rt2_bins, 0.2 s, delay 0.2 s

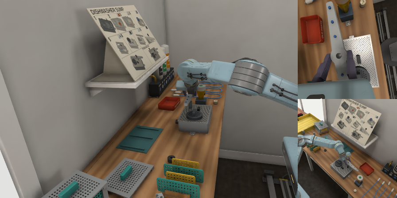R 591 -158 143, 0 -59 -81, -100 1 0, 39. Camera 408 931 572, 34 -86 -37, -94 -33 -9

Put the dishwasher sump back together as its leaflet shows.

0 128 128 120 128 128 128 136
